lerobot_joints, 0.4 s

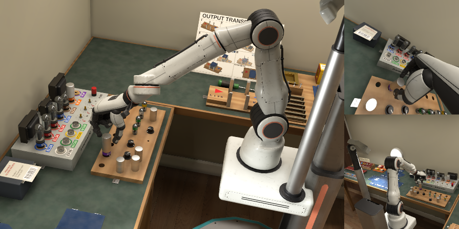R joints -15 8 120 -52 28 58, 622 98 110, 1 0 -100, 97 -24 1, 27, tips 22 33 176, 22 100 178, 9 62 105, -14 57 93, -31 56 84. Torso joints 516. Base. Camera 232 1339 1152, 10 -81 -58, -98 -19 9
{"j1.pos": -14.5, "j2.pos": 8.2, "j3.pos": 119.6, "j4.pos": -51.7, "j5.pos": 28.4, "j6.pos": 58.1, "grip.pos": 20, "thumb_x.pos": 21.7, "thumb_y.pos": 32.5, "thumb_z.pos": 176.0, "index_x.pos": 21.6, "index_y.pos": 100.3, "index_z.pos": 177.7, "middle_x.pos": 9.1, "middle_y.pos": 61.5, "middle_z.pos": 105.4, "ring_x.pos": -13.8, "ring_y.pos": 57.0, "ring_z.pos": 93.4, "little_x.pos": -30.5, "little_y.pos": 55.6, "little_z.pos": 84.2, "t1.pos": 515.5, "forward.pos": 0.0, "left.pos": 0.0, "turn_left.pos": 0.0}

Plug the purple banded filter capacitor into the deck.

{"j1.pos": -14.2, "j2.pos": 8.3, "j3.pos": 119.4, "j4.pos": -51.5, "j5.pos": 28.2, "j6.pos": 57.8, "grip.pos": 17, "thumb_x.pos": 21.7, "thumb_y.pos": 35.5, "thumb_z.pos": 176.0, "index_x.pos": 21.6, "index_y.pos": 97.3, "index_z.pos": 177.7, "middle_x.pos": 9.0, "middle_y.pos": 62.2, "middle_z.pos": 105.0, "ring_x.pos": -13.7, "ring_y.pos": 57.3, "ring_z.pos": 92.6, "little_x.pos": -30.3, "little_y.pos": 55.6, "little_z.pos": 84.3, "t1.pos": 515.5, "forward.pos": 0.0, "left.pos": 0.0, "turn_left.pos": 0.0}
